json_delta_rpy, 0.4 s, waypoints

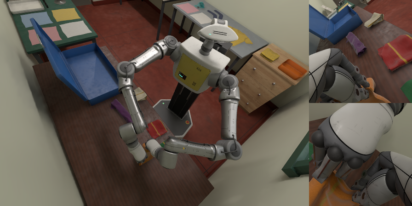R 713 101 891, 0 1 -100, 21 98 1, 0, tips 17 39 135, 26 52 135, 6 51 135, -11 47 60. L 630 121 892, 0 -1 -100, 21 98 -1, 0, tips 17 -39 135, 26 -54 136, 7 -54 135, -11 -46 60. Base. Camera 868 184 1776, -48 -26 -84, -64 75 14

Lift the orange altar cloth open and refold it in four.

{"right": {"position": {"x": 0.3, "y": -0.3, "z": 27.4}, "rotation": {"roll": 0.0, "pitch": 0.1, "yaw": 0.1}, "thumb": {"thumb_x": 1.9, "thumb_y": 16.4, "thumb_z": -5.1}, "index": {"index_x": -2.7, "index_y": -6.7, "index_z": -2.7}, "middle": {"middle_x": 0.0, "middle_y": -6.5, "middle_z": -3.9}, "ring": {"ring_x": 0.0, "ring_y": -0.9, "ring_z": 0.6}}, "left": {"position": {"x": -0.6, "y": 0.5, "z": 27.3}, "rotation": {"roll": 0.0, "pitch": 0.1, "yaw": 0.0}, "thumb": {"thumb_x": 2.0, "thumb_y": -16.7, "thumb_z": -5.2}, "index": {"index_x": -2.4, "index_y": 8.0, "index_z": -3.1}, "middle": {"middle_x": -0.8, "middle_y": 7.0, "middle_z": -3.3}, "ring": {"ring_x": 0.0, "ring_y": 0.0, "ring_z": -0.1}}, "base": {"forward": -0.3, "left": 0.0, "turn_left": 0.0}}
